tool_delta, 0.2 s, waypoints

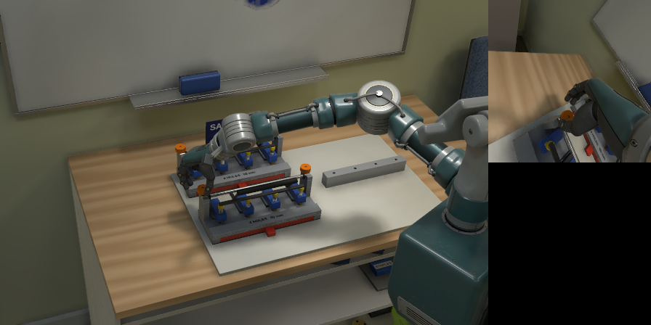R -72 1076 1328, 0 100 0, -86 0 52, 40, tips 16 18 125, 24 73 126, 7 73 125, -10 40 66, -21 39 60. Camera 1197, 3 60 80, 100 -4 0

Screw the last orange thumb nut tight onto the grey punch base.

R509519501500500500493t500507499i500500500m500500500r500500500l500500500
